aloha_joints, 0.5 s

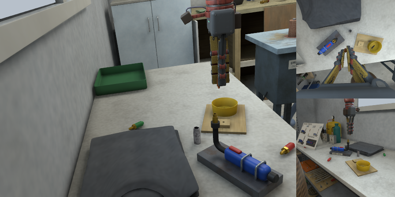R joints 9 33 0 100 -1 47 -159, 635 -101 999, -1 -1 -100, -50 -87 1, 7. Torso joints 250. Camera 1091 444 1264, -37 -84 -40, -89 45 -12
[0.162, 0.582, -0.003, 1.744, -0.012, 0.821, -2.775, 0.05, 0.250]

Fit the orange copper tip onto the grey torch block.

[0.094, 0.662, -0.001, 1.652, -0.005, 0.823, -2.772, 0.00, 0.250]
